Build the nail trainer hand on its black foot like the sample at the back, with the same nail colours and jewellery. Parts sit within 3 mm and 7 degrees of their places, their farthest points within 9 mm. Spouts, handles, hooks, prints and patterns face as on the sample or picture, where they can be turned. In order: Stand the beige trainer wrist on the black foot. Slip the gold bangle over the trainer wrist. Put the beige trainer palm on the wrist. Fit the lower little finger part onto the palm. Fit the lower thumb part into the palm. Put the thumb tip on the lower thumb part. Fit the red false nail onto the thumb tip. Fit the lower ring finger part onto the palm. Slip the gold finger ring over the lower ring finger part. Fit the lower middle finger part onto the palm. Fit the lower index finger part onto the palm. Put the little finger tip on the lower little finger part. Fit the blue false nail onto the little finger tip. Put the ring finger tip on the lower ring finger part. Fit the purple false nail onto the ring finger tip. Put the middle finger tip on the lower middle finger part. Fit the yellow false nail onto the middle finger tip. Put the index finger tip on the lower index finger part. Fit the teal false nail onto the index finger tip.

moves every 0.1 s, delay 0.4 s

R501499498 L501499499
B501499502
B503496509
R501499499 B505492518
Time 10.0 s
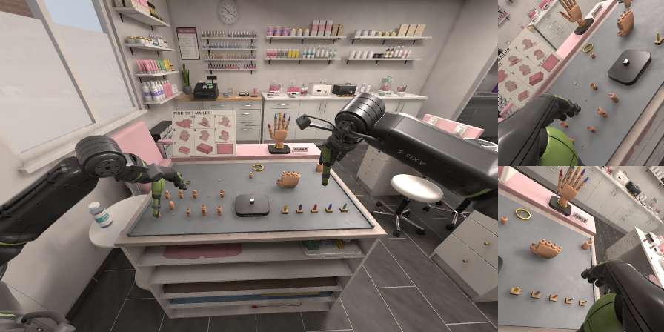C532 R557570357500600500532500595096t515488623i521606624m504606625r487607622l472604602e598544277 L440588344500600499468499405096t515512623i521394624m504394625r487393622l472396602e378576281 E519532

B508488526
L502498498 B510484534
B513480542
B516476550
B518474557
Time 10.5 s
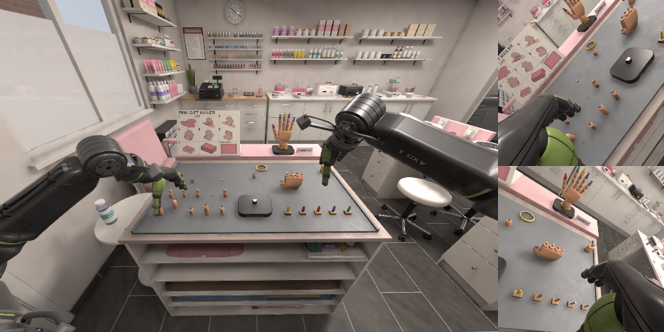C532 R558570357501600500532500595096t515488623i521606624m504606625r487607622l472604602e599544276 L441588344500600499468499405096t515512623i521394624m504394625r487393622l472396602e379575282 E519532

B519472562
B521469567
B523467571
B525466574
B526465577
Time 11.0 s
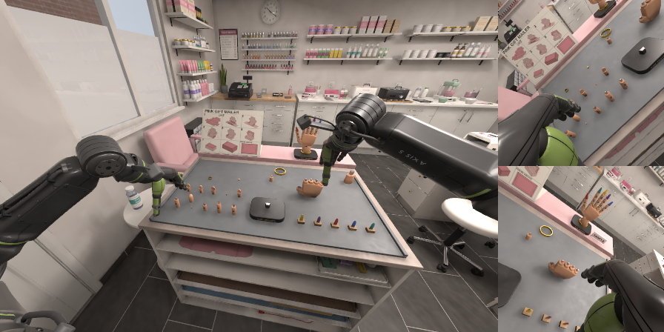C532 R558570357500600500532500595096t515488623i521606624m504606625r487607622l472604602e598544274 L440588344500600499468499405096t515512623i521394624m504394625r487393622l472396602e378575284 E519532

B526465579
B526464580
B526464580
B525464580
B524466576
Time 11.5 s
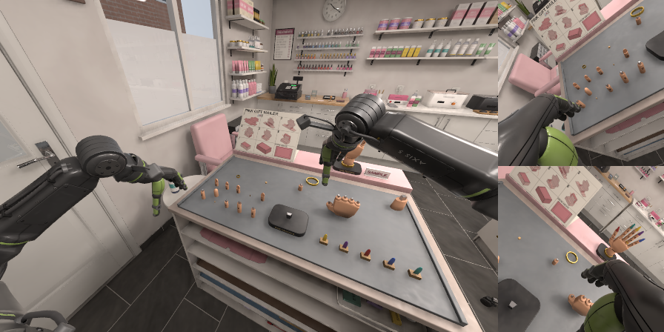C532 R557570357500600500532500595096t515488623i521606624m504606625r487607622l472604602e597544274 L440588344500600499468499405096t515512623i521394624m504394625r487393622l472396602e378576285 E519532

B524467573
B523468569
B521470566
B518473559
B517476553
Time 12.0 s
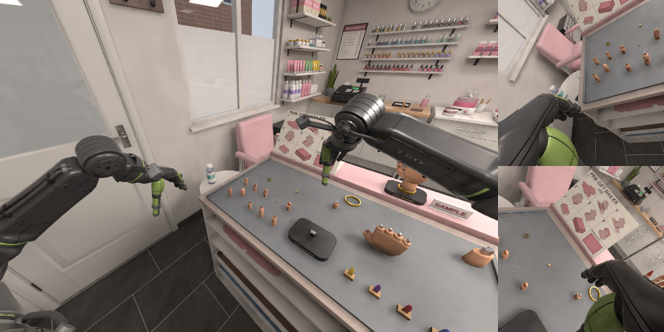C532 R557570357500600500532500595096t515488623i521606624m504606625r487607622l472604602e597544274 L440588344500600499468499405096t515512623i521394624m504394625r487393622l472396602e378576284 E519532

B515479547
B512482539
B509486530
B506490522
B504493514
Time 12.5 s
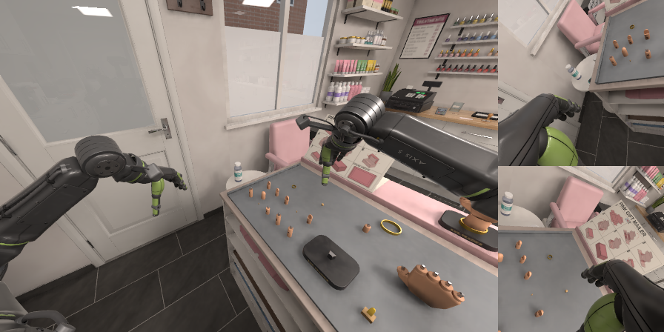C532 R557570357500600500532500595096t515488623i521606624m504606625r487607622l472604602e597544275 L440588344500600499468499405096t515512623i521394624m504394625r487393622l472396602e378576283 E519532

hold
hold
hold
hold
hold
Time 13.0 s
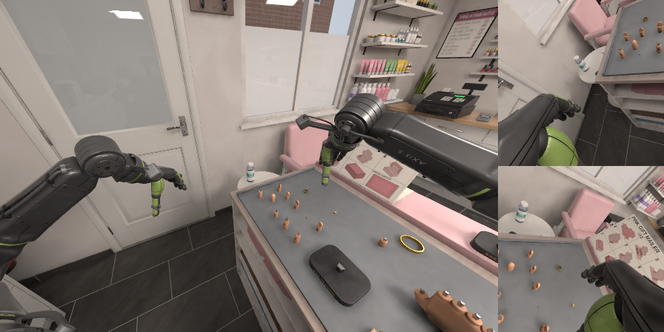C532 R557570357501600500532500595096t515488623i521606624m504606625r487607622l472604602e598544277 L440588344500600499468499405096t515512623i521394624m504394625r487393622l472396602e378576281 E519532

hold
E498500
E484504
E457510
E424517
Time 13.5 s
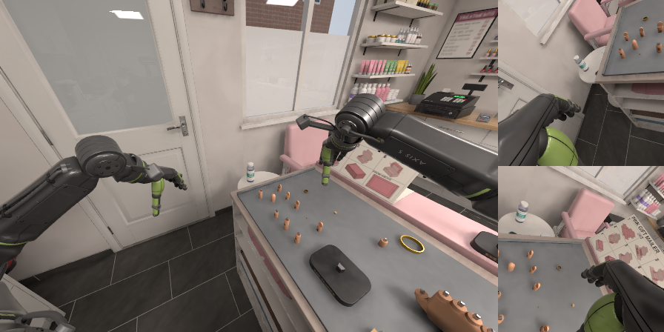C532 R557570357501600500532500595096t515488623i521606624m504606625r487607622l472604602e598544277 L440588344500600499468499405096t515512623i521394624m504394625r487393622l472396602e378576281 E519532

E393524
E371529
E359532
E361531
E376527
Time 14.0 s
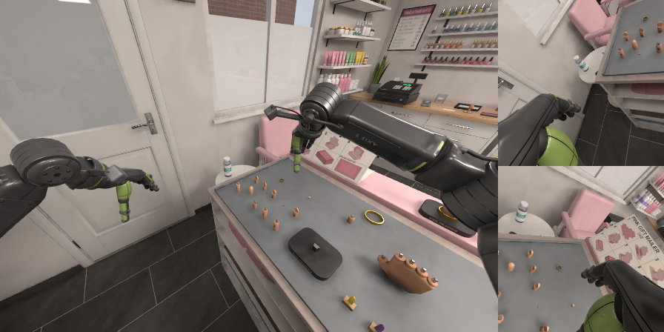C535 R529569366500600500512500599096t515488623i521606624m504606625r487607622l472604602e586543297 L417587329500600499488499401096t515512623i521394624m504394625r487393622l472396602e370575255 E507534

E402522
E437514
hold
hold
hold
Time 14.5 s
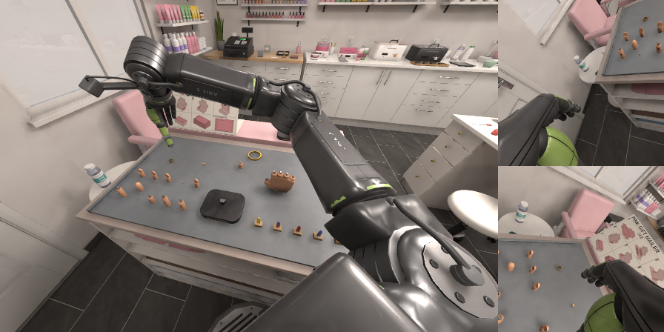C544 R430566353500600500443500582096t515488623i521606624m504606625r487607622l472604602e518540339 L370584251501600499557499418096t515512623i521394624m504394625r487393622l472396602e384571164 E465544

hold
hold
hold
hold
hold
Ri501500500r500487501l500497502
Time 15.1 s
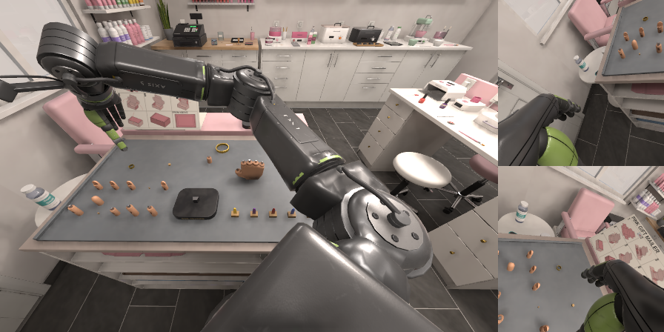C546 R411565341500600500431500572096t515488623i521606624m504606625r487607622l472604602e501539341 L369583231501600500569499428096t515512623i521394624m504394625r487393622l472396602e396571147 E456546

Ri502500500m501500500r500460494l502476507
Rm502500500r502439468l506444494
Ri502500500m502500500r503449451l507439465
Rr502475452l504461454
Rr501495473l502490464
Rl500501488
Rt500502501i500497501m500498500l501501495
R507500502500502500500t500506502i500494502m500497501r500500499l501500497
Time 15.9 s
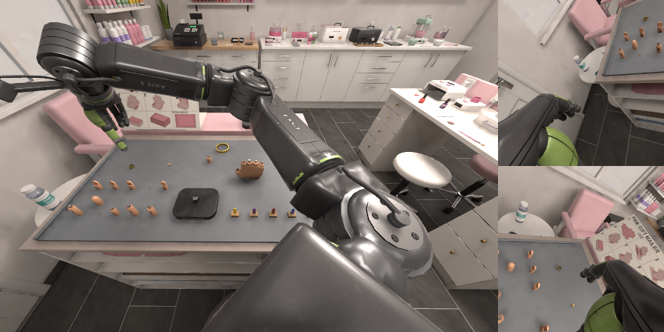C546 R411565341500600500431500572096t515488623i523605624m506606625r490541583l478541585e501539341 L369583231501600500569499428096t515512623i521394624m504394625r487393622l472396602e396571147 E456546

R514502505500504500500t500501500i500497501m500499500
R526506510500508500500t500507502i500495501m500495500
R538509515500512500500t500501500i500501499m500500499
R546510518500514500500m500498499
R549511519500515500500
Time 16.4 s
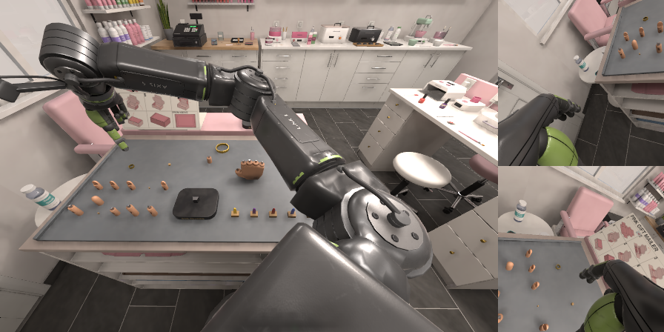C546 R413565341500600501432500574096t515491624i524602626m506604626r490540566l479539560e501539341 L369583231501600500569499428096t515512623i521394624m504394625r487393622l472396602e396571147 E456546

R549512520500516500500t500498500i500501500m500499500
R548512519500516499500
R548512519500516499500
R548512520499515500500
R549512520499515500500
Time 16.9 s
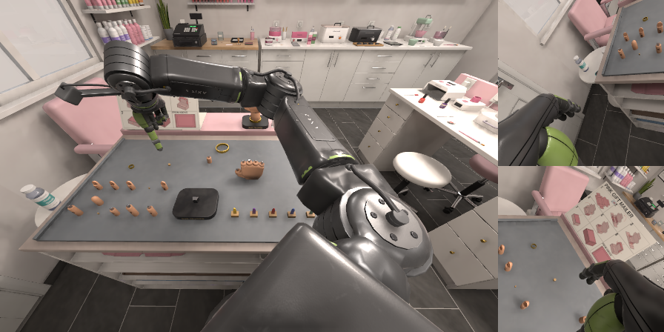C546 R434571350499600501452499588094t515493624i524602625m506602625r490540566l479539560e517542347 L368583231501600500569499428096t515512623i521394624m504394625r487393622l472396602e396571147 E456546

R550511520500516499500
R549511519500516499500
R549512519500516500500
R549512520500516500500
R549512520500516499500
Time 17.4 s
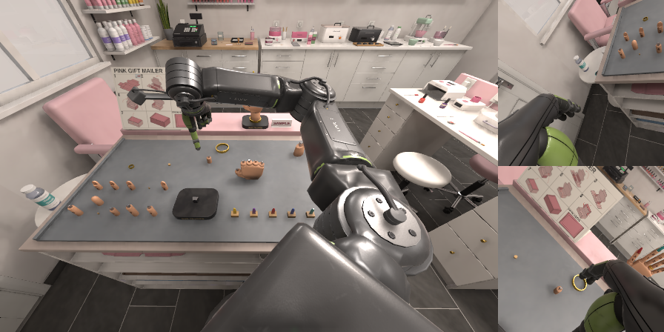C546 R461578361500600500481500598095t515492624i524602625m506602625r490540566l479539560e538546350 L368583231501600500569499428096t515512623i521394624m504394625r487393622l472396602e396571147 E456546

R548512519500516499500
R548511519500515500500
R548511519500516500500
R548512519500516500500
R548512519500516500500
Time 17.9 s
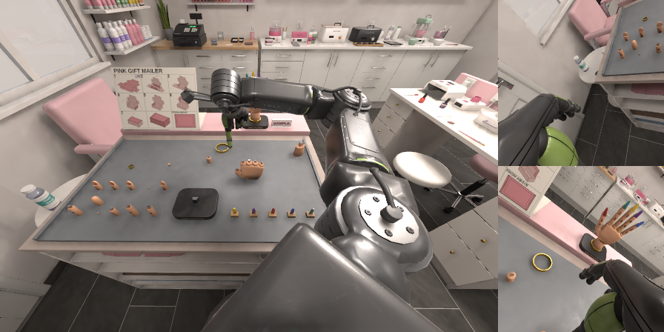C546 R487585372500600500512500599095t515492624i524602625m506602625r490540566l479539560e559550347 L368583231501600500569499428096t515512623i521394624m504394625r487393622l472396602e395571147 E456546

R549512519500516499500
R548511519501515499500
R548511519501515500500
R548511519500516500500
R548512519500516500500
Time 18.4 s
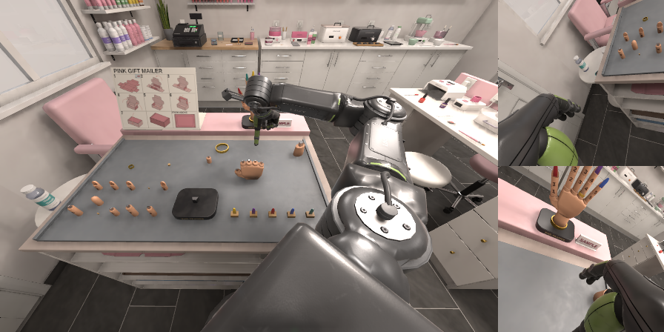C546 R514593383500600500541500591095t515492624i524602625m506602625r490540566l479539560e576553339 L368583231501600500569499428096t515512623i521394624m504394625r487393622l472396602e395570147 E456546

R548512519500516500500
R547511519500516500500
R542510517501514499500
R534509513501511499500
R522508508501507500500
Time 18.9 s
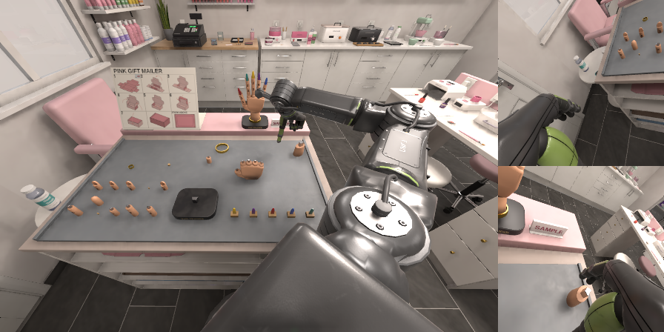C546 R540600394499600500566501575095t515492624i524602625m506602625r490540566l479539560e586553332 L368583231501600500569499428096t515512623i521394624m504394625r487393622l472396602e395570147 E456546

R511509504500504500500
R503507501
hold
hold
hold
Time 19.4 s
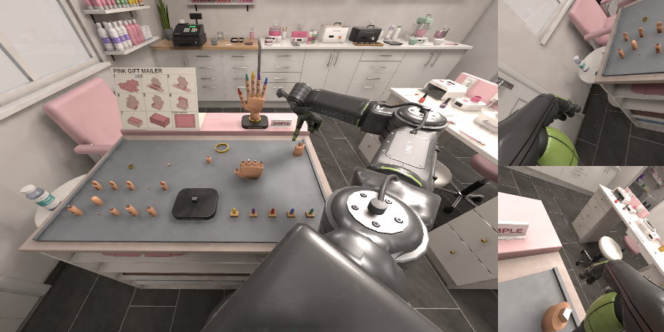C546 R559606402499600500581500559095t515492624i524602625m506602625r490540566l479539560e590553329 L368583231501600500569499428096t515512623i521394624m504394625r487393622l472396602e395571147 E456546

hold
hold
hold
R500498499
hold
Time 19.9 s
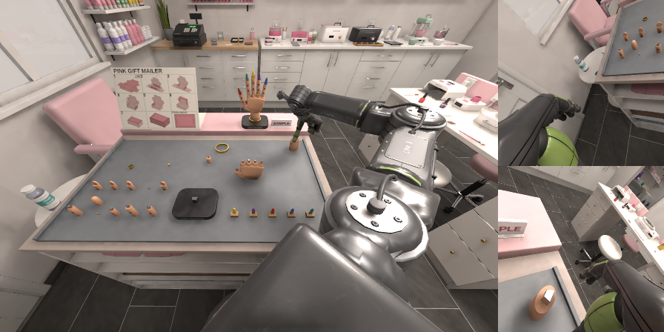C546 R559607402500600500581500559095t515492624i524602625m506602625r490540566l479539560e589554329 L368583231501600500569499428096t515512623i521394624m504394625r487393622l472396602e395570147 E456546

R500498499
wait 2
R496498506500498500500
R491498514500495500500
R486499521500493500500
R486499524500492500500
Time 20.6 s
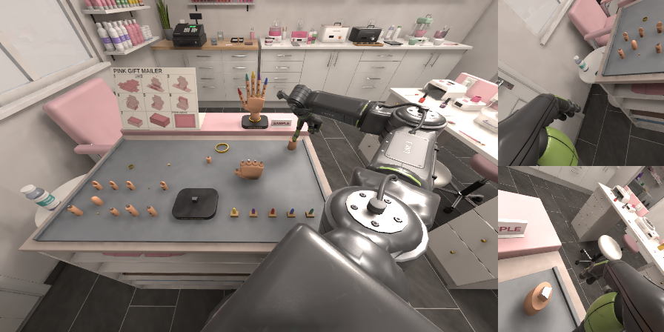C546 R559607402500600500581500559095t515492624i524602625m506602625r490540566l479539560e589553329 L368583231501600500569499428096t515512623i521394624m504394625r487393622l472396602e395570147 E456546

R490503517501494500500
R495506507
R499505501
R500501499500500500500
hold
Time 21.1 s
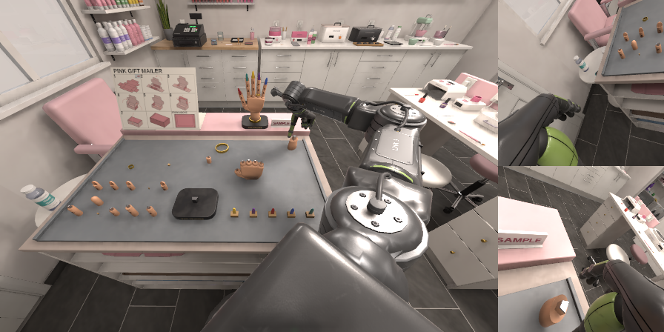C546 R554607411500600499574501567095t515492624i524602625m506602625r490540566l479539560e584555333 L368583231501600499569499428096t515512623i521394624m504394625r487393622l472396602e395570147 E456546

R500498499
hold
hold
hold
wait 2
R501506499500499500500t500512500i500488500m500487500
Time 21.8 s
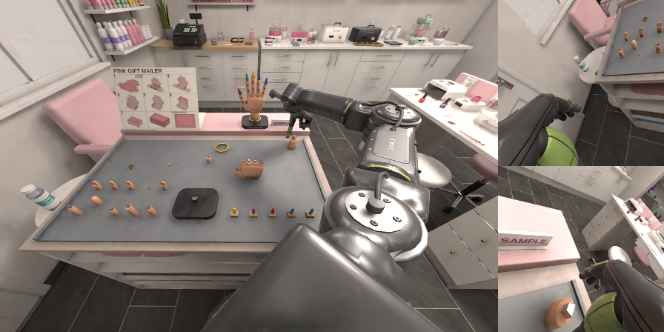C546 R553609412500600500574500568095t515492624i524602625m506602625r490540566l479539560e582555335 L368583231501600500569499428096t515512623i521394624m504394625r487393622l472396602e395570147 E456546

R501515498500498500500i500487500
R501523498m500488500
R500526499500499500500t500508499i500489500m500488500
R500521499t499512500i500488500m500488500
R500513499t500513500i500488500m500488500
R500506499t500512500i500488500m500488500
R500501499t500510500i500495500m500495500
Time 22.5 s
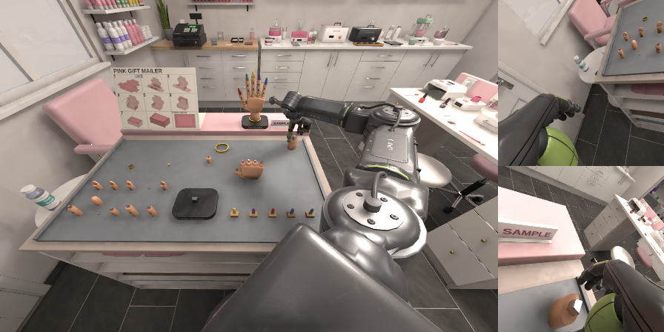C546 R553617412500600500572500569070t515504624i524589625m506588625r490540566l479539560e583556335 L368583231501600500569499428096t515512623i521394624m504394625r487393622l472396602e395570147 E456546

Rt500503500m500499500
Rt501518496i499493498m500494497r500500498l500501498
Rt503530492i498485496m500486495r500500497l500500497
Rt503534490i498483496m500484494r500500497l501500497
Rt503535489i498480495m500482494r500500497l501500497
Rr500500497
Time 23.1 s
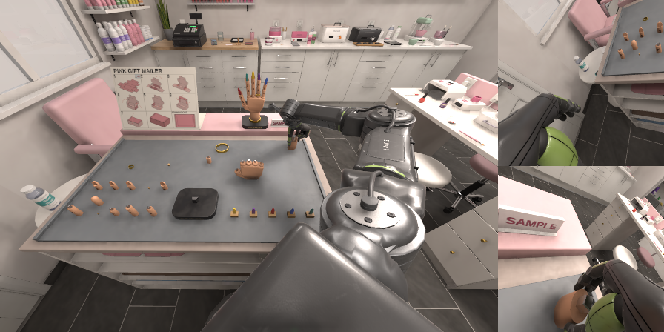C546 R553622412500600500572500569045t515515625i524576626m506575626r490540566l479539560e582557335 L368583231501600500569499428096t515512623i521394624m504394625r487393622l472396602e395570147 E456546

R500497499l500500498
R500490499r500501497l500500498
R499482499500499500500t502527493i497484497m500486496l500501498
R495475495500496500500t502524494i498485497m500487497r500501497l500501498
R489471490500493500500t502526494l500501498
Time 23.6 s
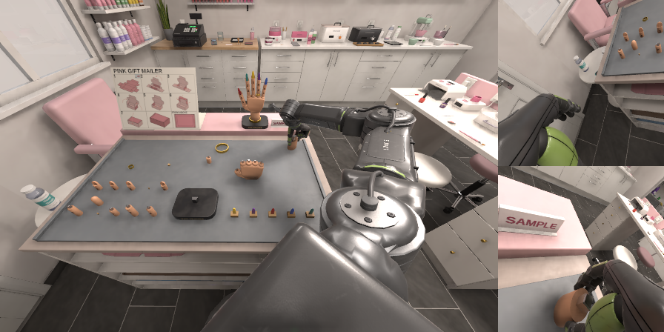C546 R553622412500600500572500569041t515518624i525575625m506574625r490540561l479539555e582557335 L368583231501600500569499428096t515512623i521394624m504394625r487393622l472396602e395570147 E456546

R481475483500487500500t502530492i498483496m499485495r500501498
R474482479500483500500t503533490i497481495m499483494l500501499
R472487476500482500500t503535489i497480495m499482494r499501499
R472487476500481500500r499502499l500501499
R472487476500481501500
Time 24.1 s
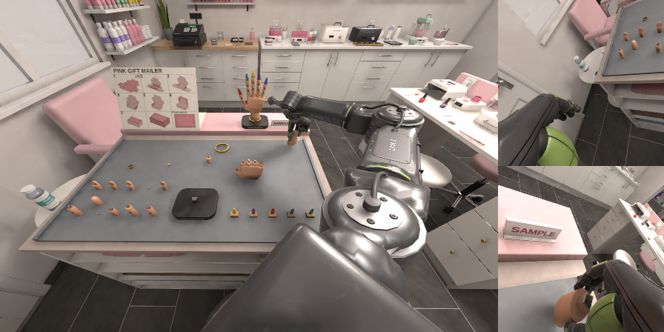C546 R551613410500600499568500573042t515517624i525575625m506574625r490541557l479540552e584555333 L368583231501600499569499428096t515512623i521394624m504394625r487393622l472396602e395570147 E456546

R472487476500481501500
R472487477499481500500
R473487477499481500500
R472487477500481501500
R473487477500482501500
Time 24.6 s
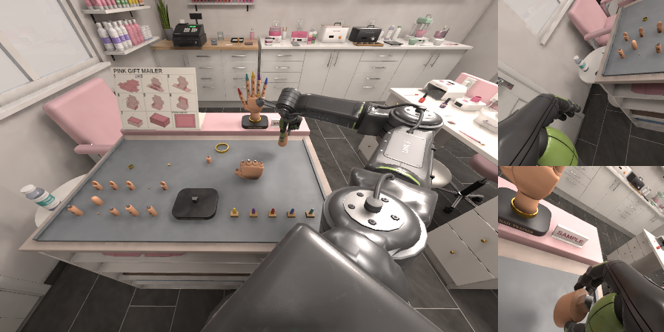C546 R536605398500600500539500592041t515517624i524574625m505573625r490543556l478541551e589553329 L368583231501600499569499428096t515512623i521394624m504394625r487393622l472396602e395570147 E456546

R473488477500482500500
R472488476500481500500
R472488477499481500500
R472489477499481500500
R472492477500481501500
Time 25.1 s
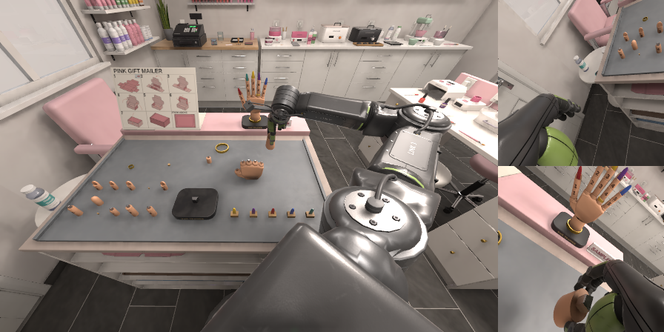C546 R520598385500600500504500600041t515517624i524574625m505573625r490543556l478542551e590553328 L368583231501600499569499428096t515512623i521394624m504394625r487393622l472396602e395570147 E456546

R473493477500481501500
R473495477499481500500
R473497477499482500500e490498508 Le500500499
R473499477500482501500e490497508
R473500477500481501500e488499508
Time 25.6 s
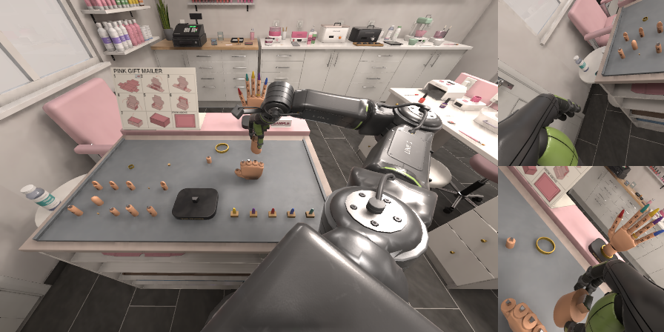C546 R505593372500600500467500594041t515518624i524574625m505573625r490543556l478542551e588553331 L368583231501600500569499428096t515512623i521394624m504394625r487393622l472396602e395570147 E456546

R473503476499481500500t502532491i498482496m501485495e486501509
R473502477500481500500t501525494i498486497m501488496e484501510
R472502477500481500500e483501510
R473502477500482501500e481500511
R473502477500482501500
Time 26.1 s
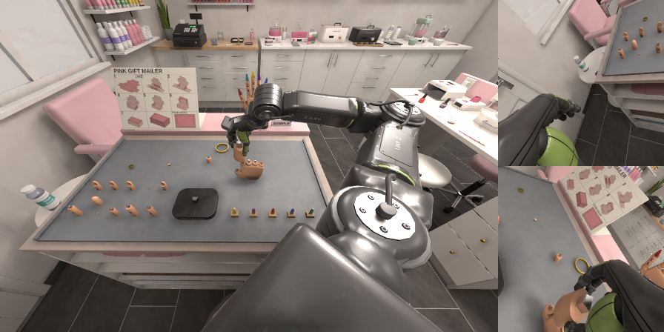C546 R490592360500600500436500577041t515518624i524574625m505573625r490543556l478542551e582553336 L368583231501600500569499428096t515512623i521394624m504394625r487393622l472396602e395570147 E456546

R473502477499481500500
R473502477499481500500
R473501477500481501500
R473501477500481501500
R474502477500482500500
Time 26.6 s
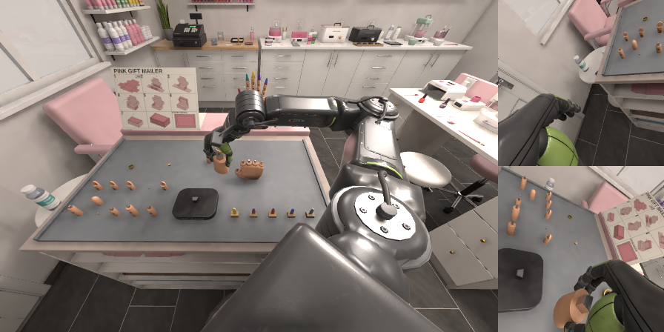C546 R474594347500600500413500549042t515517624i524574625m506573625r490543556l478542551e572553342 L368583231501600500569499428096t515512623i521394624m504394625r487393622l472396602e395570147 E456546

R477507479500484500500e475500508
R481514483500486501500e480502505
R488520489500491501500t501527493i498485497e486510502
R495525494500496500500t501526494i498486497e493512501
R500523499
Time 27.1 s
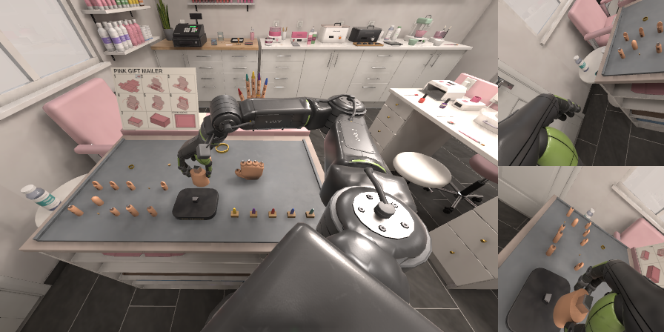C546 R459595335501600500401501514042t515517624i524574625m506573625r490543556l478542551e557555348 L368583231501600500569499428096t515512623i521394624m504394625r487393622l472396602e395571147 E456546

R502517500
R501507499500500501500
hold
R501499500
hold
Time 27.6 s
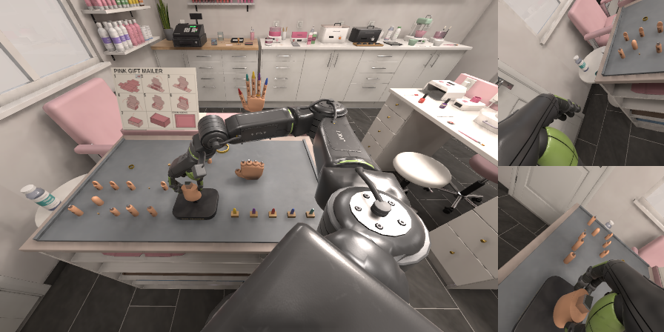C546 R452607329501600500400501500042t515517624i524574625m506573625r490543556l478542551e550559349 L368583231501600499569499428096t515512623i521394624m504394625r487393622l472396602e396571147 E456546

hold
hold
R502499500
hold
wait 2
R501500502
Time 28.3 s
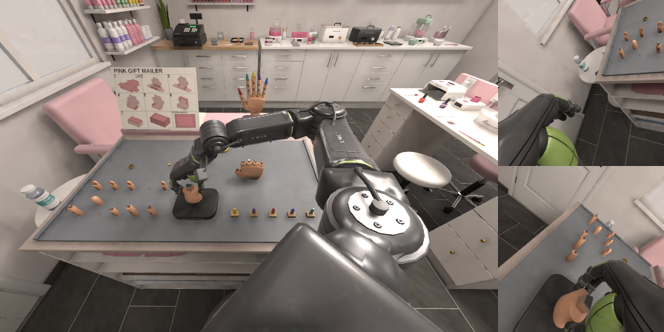C546 R452609329501600500400501500042t515517624i524574625m506573625r490543556l478542551e550560349 L368583231501600500569499428096t515512623i521394624m504394625r487393622l472396602e396570147 E456546

R500501504
R500502504
R500501503
R500500502
hold
hold
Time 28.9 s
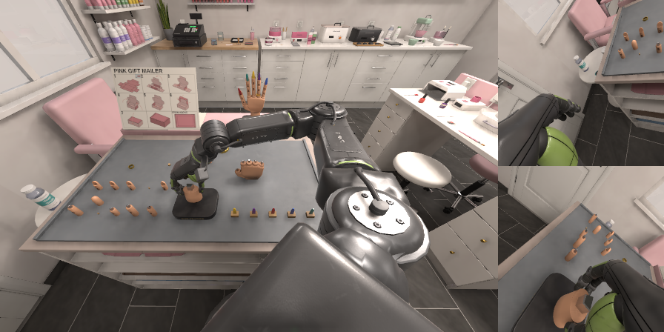C546 R452609331500600500400500500042t515517624i524574625m506573625r490543556l478542551e551560349 L368583231501600500569499428096t515512623i521394624m504394625r487393622l472396602e396570147 E456546

R501501500
R501504500
R501506500
R501506500
R501507500
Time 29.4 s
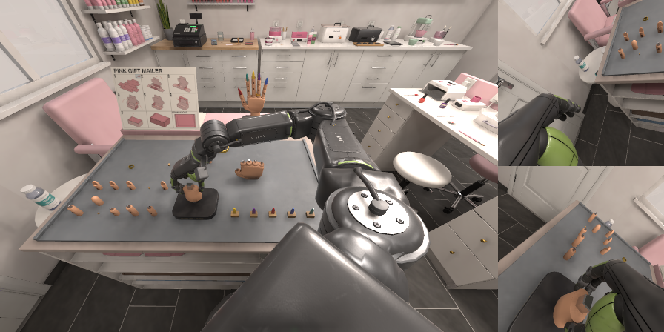C546 R452610332500600500400500500042t515517624i524574625m506573625r490543556l478542551e550560349 L368583231501600500569499428096t515512623i521394624m504394625r487393622l472396602e396570147 E456546

R501509500
R501516500t502528493i498485497
R501523500t503531492i498484497m500486496
R501523500t504535490i498483496m500485495
R502520501t504537489i497482496m500484495
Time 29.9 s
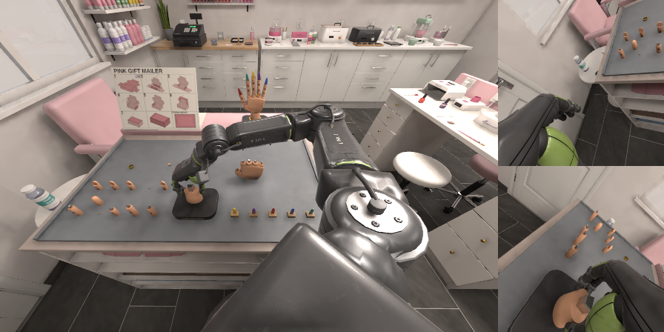C546 R451613332500600500400500500042t515517624i524574625m506573625r490543556l478542551e550562349 L368583231501600500569499428096t515512623i521394624m504394625r487393622l472396602e395570147 E456546

R502518501i498483496
R503516501
R503509501
R502502501
R502501501
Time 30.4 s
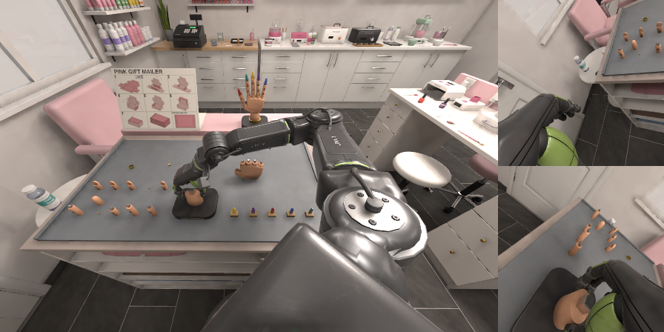C546 R450618332499600501400499499041t514516624i524572625m506571624r490543556l478542551e549564350 L368583231501600500569499428096t515512623i521394624m504394625r487393622l472396602e395570148 E456546

hold
hold
Rt502528493i498487497m499488496
R502501501t501510499i499495499m500496499
Rt500499500i500501500m500501500
